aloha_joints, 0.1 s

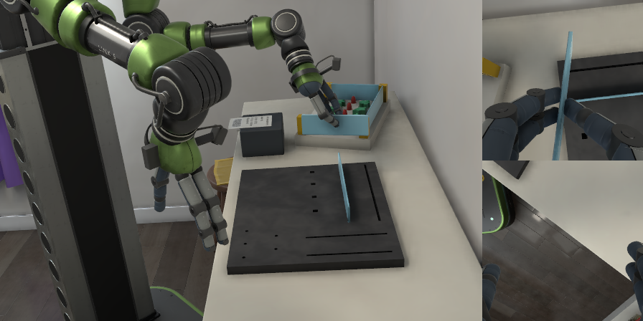R joints -8 58 17 6 -115 9, 665 -124 214, 0 0 -100, 100 0 0, 126, tips 0 -75 146, 12 74 147, -12 74 147. L joints 41 -11 105 42 -75 69, 435 436 133, 36 32 -88, 58 -81 -5, 0, tips 0 8 144, 12 -7 146, -12 -7 146. Torso joints 785. Base. Camera 1334 -499 656, -73 53 -42, 63 77 -11
[0.718, -0.200, 1.828, 0.725, -1.301, 1.199, 0.00, 0.000, 0.008, 0.144, 0.012, -0.007, 0.146, -0.012, -0.007, 0.146, -0.146, 1.020, 0.293, 0.104, -2.005, 0.156, 1.00, 0.000, -0.075, 0.146, 0.012, 0.074, 0.147, -0.012, 0.074, 0.147, 0.785, 0.000, 0.000, 0.000]

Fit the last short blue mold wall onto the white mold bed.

[0.942, -0.187, 1.836, 0.756, -1.493, 1.020, 0.00, 0.000, -0.014, 0.132, 0.012, 0.011, 0.137, -0.012, 0.011, 0.137, -0.147, 1.022, 0.289, 0.103, -2.003, 0.156, 1.00, 0.000, -0.075, 0.146, 0.012, 0.074, 0.147, -0.012, 0.074, 0.147, 0.785, 0.000, 0.000, 0.000]
